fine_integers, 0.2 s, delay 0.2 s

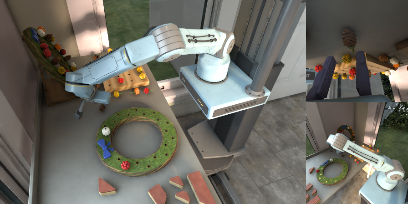R 636 30 64, -22 -38 -90, 87 -50 0, 36. Base. Camera 644 758 724, -25 -68 -69, -94 34 0
63601,2992,6447,24764,14284,-5795,3601,0,0,0

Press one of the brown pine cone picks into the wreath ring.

64212,3601,5158,23511,13442,-7925,3601,5,6,0
